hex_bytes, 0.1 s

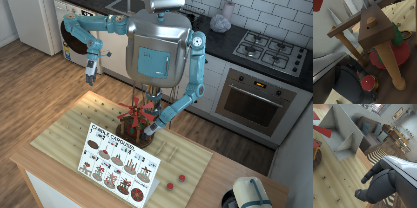R -293 1063 1220, 0 100 1, -24 1 -97, 10, tips 15 29 125, 15 65 125, 7 44 74. L 51 1317 1037, -8 98 15, 80 -3 60, 29, tips 15 -16 124, 15 -77 125, 7 -44 73. Base. Camera 2264, 5 70 71, 100 -8 0

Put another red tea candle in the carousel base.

800800800800800800E548008008008008008008008008007C98017C2800800800B2F800800800800800800800800800800800800
